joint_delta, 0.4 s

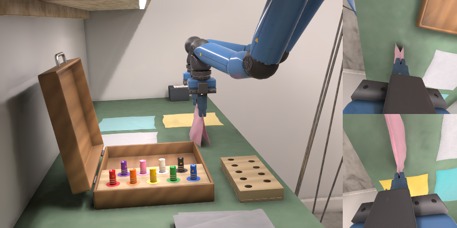R joints 4 24 76 0 -100 -124, 581 -251 123, 0 -1 -100, 87 50 0, 2. L joints -36 23 77 0 -100 156, 483 -76 123, 0 0 -100, 87 49 0, 2. Torso joints 800. Base. Camera -75 1259 449, 44 -87 -22, -89 -45 -4

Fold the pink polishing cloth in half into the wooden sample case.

R495513557500429505501 L505511562499425495498
